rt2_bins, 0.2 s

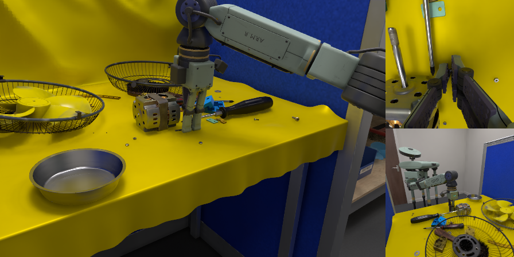R 530 638 18, 4 4 -100, -76 -65 -5, 5. Camera -207 534 307, 92 12 -38, 14 -99 3

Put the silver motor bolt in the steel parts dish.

0 128 128 128 128 128 128 255
